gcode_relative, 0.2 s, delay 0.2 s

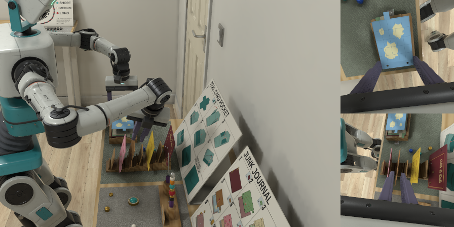R 347 -358 158, -7 49 -87, 90 -34 -26, 17. L 405 -31 72, 0 0 -100, -94 35 0, 87. Base. Camera -60 -1413 865, 39 79 -48, 90 -43 2

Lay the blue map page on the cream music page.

T1 G91 G1 X-3.2 Y7.7 Z-21.9
T2 G91 G1 X-0.2 Y-0.3 Z-4.4 A0.0 B0.0 C0.0 S77.4
